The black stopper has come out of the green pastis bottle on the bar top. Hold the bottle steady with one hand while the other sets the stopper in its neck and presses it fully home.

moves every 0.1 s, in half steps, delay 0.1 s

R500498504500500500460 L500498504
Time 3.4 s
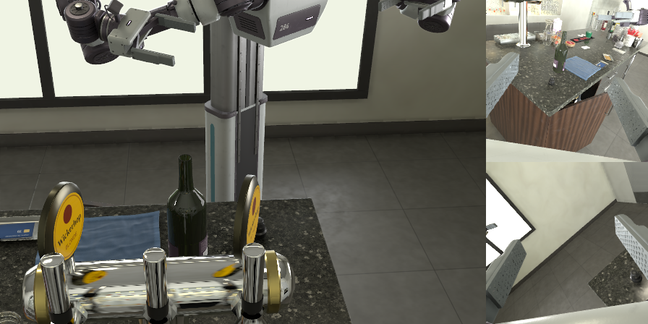C532 R474632580594507468467530411104e412661657 L600634644429507430430507571104e652668743

R500502498500502502460 L496504500
R501508486501504506460 L487510495
R501520466501506512463 L470524483502500500500
R501532442500510520500 L453536470504498498500
R500544418501516528500 L436552458506498497500
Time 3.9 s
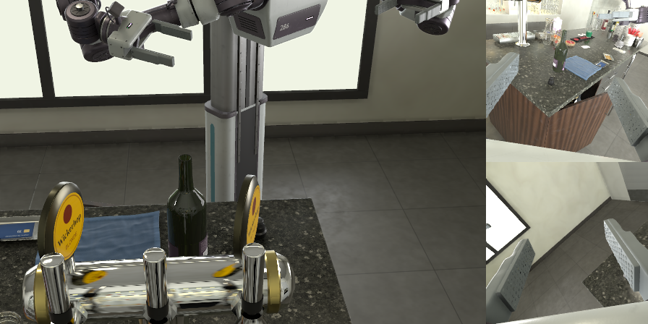C532 R474635576593512465463529412075e412659656 L596637642429508430430506571104e652669742

R501554401501520534500 L427562449506498497500
R500558394503522536500 L419568445506498497500
R500560392504522538500e510450435 L416570444506496495500
R498558390502524538500e515454428 L415570446506496495500
R498558390502524540500e523456424 L417572445508496495500
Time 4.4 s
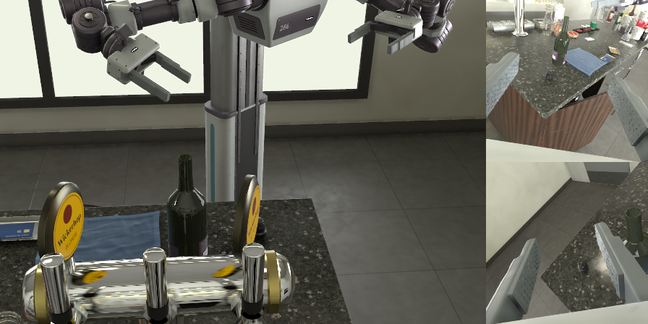C532 R474648552580537453444518419060e412647645 L578652629431513429429505570104e646678728

R497554398501522536500 L423566447
R496548410501520534500 L429560454506498497500
R496536430500516526500 L445546465504498498500
R498524454500512518500 L462530479504498498500
R498512478499508510500 L481516490
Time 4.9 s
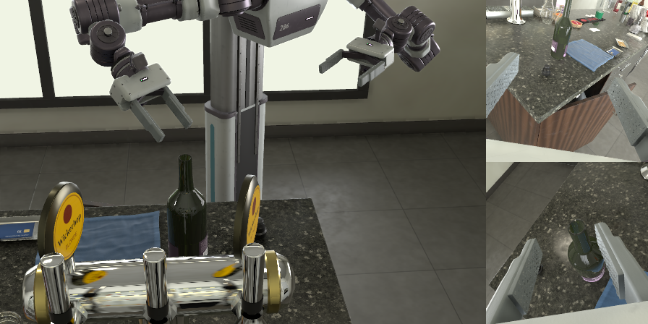C532 R473660530560556443430503428060e417638630 L562666617432518428428503569104e634687714

hold
R500496502
R500496504500500500500
hold
hold
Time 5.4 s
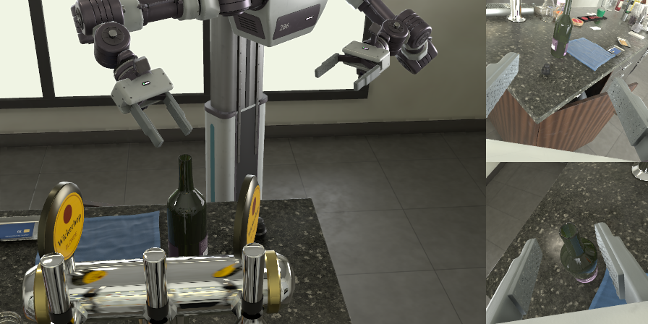C532 R473661528557557441428500430060e418637627 L560668616433519428427503569104e632688712

hold
hold
R501494506 L499496506
R501494508 L501496508
R501494506
hold
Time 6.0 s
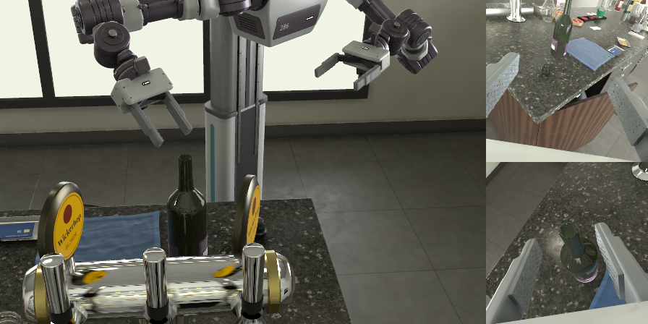C532 R473661528557557441428500430060e418637628 L560668616433519428427503569104e633688713

hold
hold
R504506502
R510518497
R517536488
R524550480
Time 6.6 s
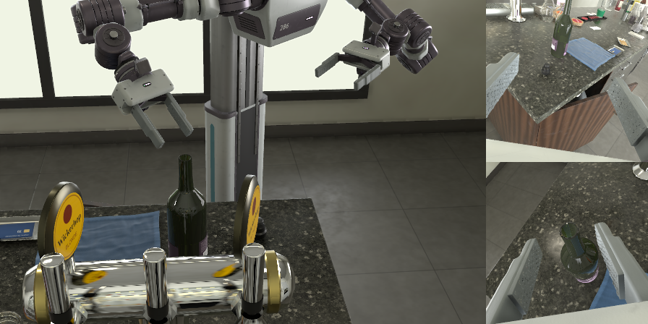C532 R474663527557557441428500430060e419637627 L560668616433519428427503569104e633688713

R528560475
R528558475500500500482
R524550478e516510478
R519538484e514510481
R513524491e511506485
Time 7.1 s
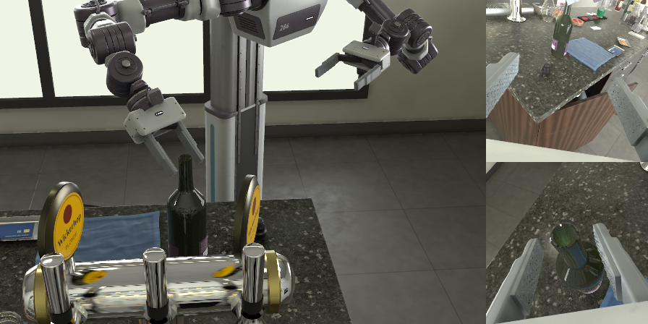C532 R481676521557558442429500430049e421639623 L560668616433519428427503569104e633688713

R508514497498500500460e505498491
R504506500498500500460
R500504502500500500462
hold
hold
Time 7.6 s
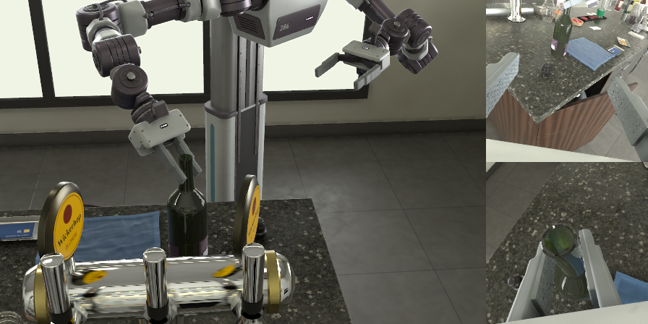C532 R482680520557557441429500430027e422638622 L560668616433519428427503569104e633688713

hold
hold
R500490504 L490504497
R501478506 L481514490502500500500
R505464516500498500500 L462530477
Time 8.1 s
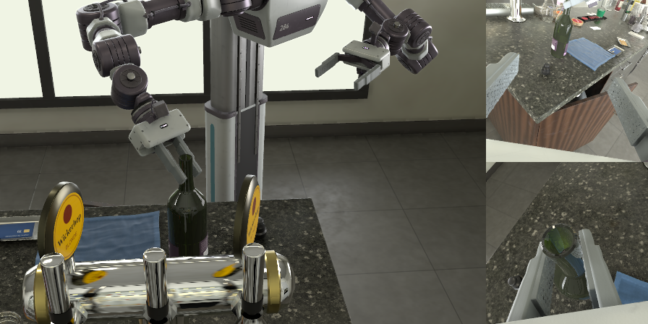C532 R482680520557558442429500430027e422638622 L559668616433519428427503569104e631689711

R517448529498494500500 L449542467504498498500
R532454559496488498500 L432554458506498497500
R542462586498482498500 L421562451506496497500
R550478608498476496500e477516536 L415568446506496497500
R555486613500474498500e481518536 L414570444506496495500
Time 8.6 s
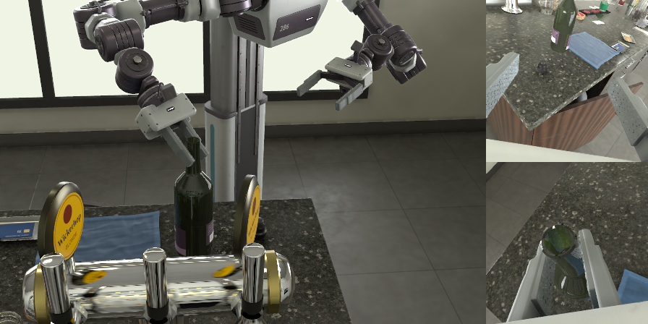C532 R486673528560558445433500426027e420638625 L547678606434522428427501568104e622694704

R559492611498474498500e483520536 L425564449506498495500
R563492611498474498500 L434556456506498497500
R568492604498476498500 L453540468504498498500
R573494596500476500500 L470526483
R576496587500478500500e503504494 L487512493
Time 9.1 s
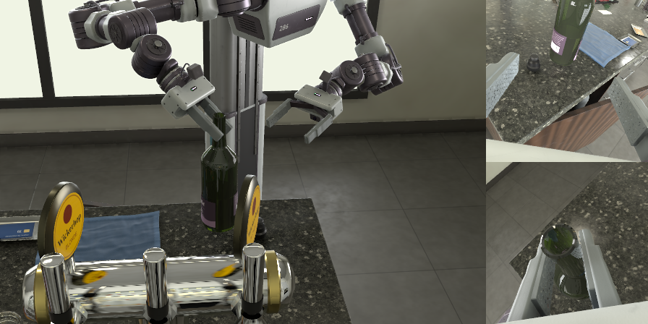C532 R501672555571557459450500413027e415642634 L529693594436527428426500567104e604699695

R578498579500480500500e507506487
R568508566498484498500
R551518552500488500500
R527528532500492500500
R510530517
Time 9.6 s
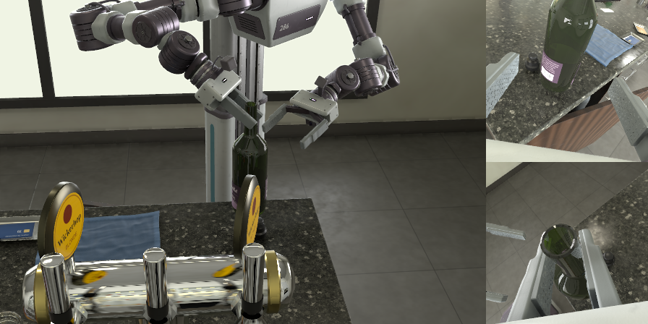C532 R516675569576557468461500408027e416643633 L529695593436527428425500567104e604699695

R501524508
R497512506
R499500506
hold
hold
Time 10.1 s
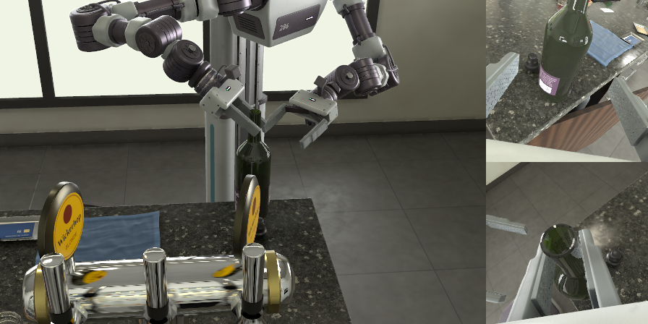C532 R517680571576557470463500407027e416643633 L528694593436527428425501567104e604699695

hold
hold
R500502502500500500525
hold
hold
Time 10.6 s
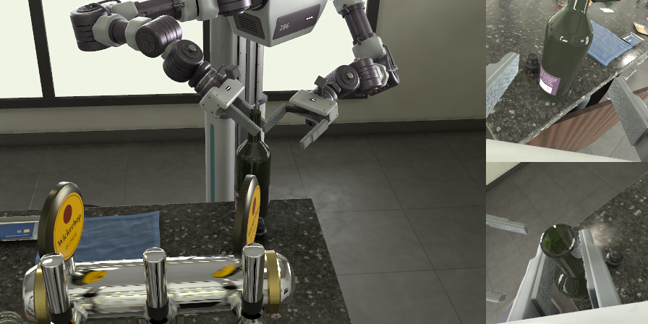C532 R517680571576557470463500407027e416643633 L528694593436527428425500567104e604699695

hold
R500498504
hold
Le505494493
Le527478487
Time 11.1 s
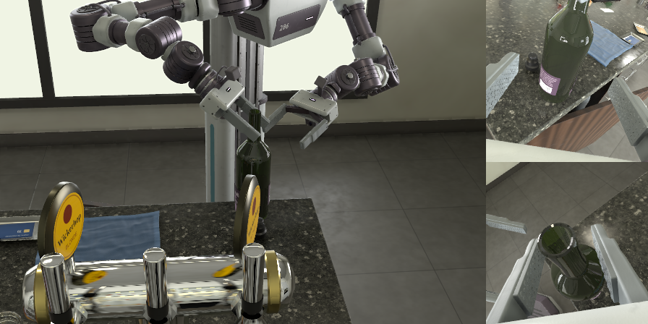C532 R517680571576557470463500407052e416643633 L528694593436527428425500567104e604699695

Le545462482
Le554450479
Le550446479
L500498504500500500500e544446478
R491496507 Le526462481
